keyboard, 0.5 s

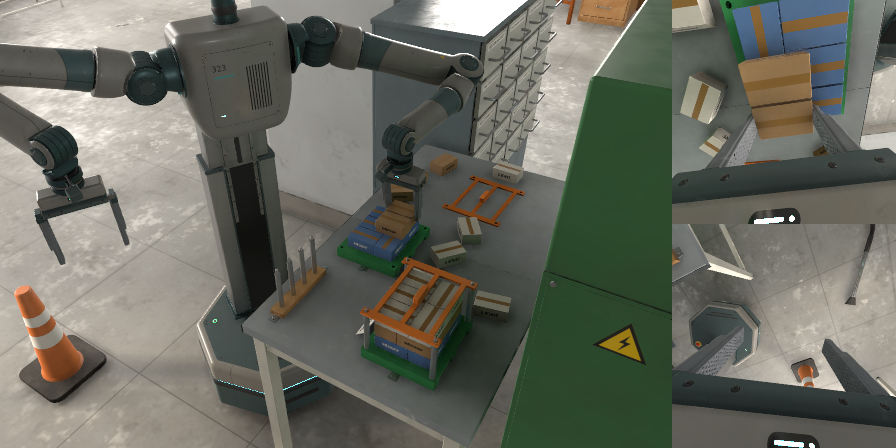R -581 787 969, 0 100 0, -90 0 -43, 128. L 152 971 1315, 8 99 13, -84 0 55, 83. Base. Camera 1070, -3 61 79, 100 4 0

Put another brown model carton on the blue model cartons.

L> f3 z12
